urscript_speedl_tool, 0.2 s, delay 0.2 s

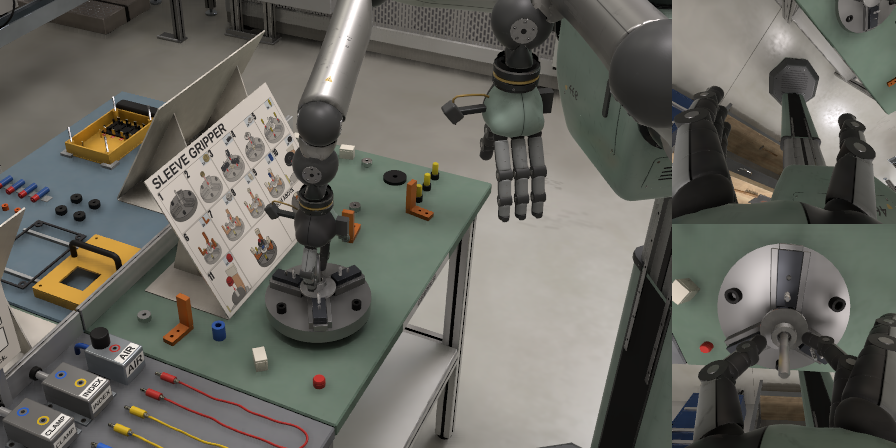R -41 1019 1258, -1 100 1, 30 0 95, 40, tips 0 -30 145, 23 100 131, 0 28 146, -23 103 129. L 227 678 1042, 0 100 0, -17 0 99, 126, tips 0 76 145, 23 -74 147, 0 -74 147, -23 -74 147. Base. Camera 1119, 0 59 81, 100 1 0

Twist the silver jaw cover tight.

speedl(in_tool([0.004, 0.000, 0.002, 0.01, 0.00, -1.88]), a=5) # right
rq_move(173) # right
set_thumb([0.000, 0.000, 0.000]) # right
set_index([0.000, 0.000, 0.005]) # right
set_middle([0.000, 0.000, 0.000]) # right
set_ring([0.000, 0.000, 0.000]) # right
speedl(in_tool([0.000, 0.000, 0.000, 0.00, 0.00, 0.00]), a=5) # left
rq_move(0) # left
set_thumb([0.000, 0.000, 0.000]) # left
set_index([0.000, 0.000, 0.000]) # left
set_middle([0.000, 0.000, 0.000]) # left
set_ring([0.000, 0.000, 0.000]) # left
set_base([0.000, 0.000, 0.00])
